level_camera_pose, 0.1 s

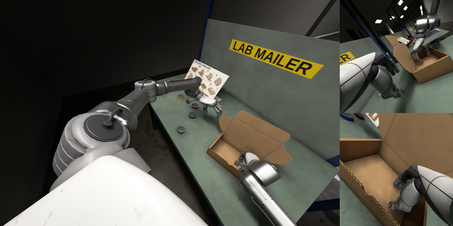R 412 685 243, 0 100 0, 52 0 85, 50, tips 13 18 134, 25 84 135, 7 84 135, -11 84 131. L 296 568 528, 41 86 -29, -71 51 49, 49, tips 13 -18 134, 25 -83 136, 7 -83 135, -12 -85 132. Base. Camera 1565, 0 72 70, 100 0 0
R603671311500600500552500585050t500500500i500500500m500500500r500500500 L574642382541586471429551549049t500500500i500500500m500500500r500500500 B500500500

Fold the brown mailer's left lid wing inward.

R603676311500600500552500585050t501501500i500501500 L581642381545585472429553546049
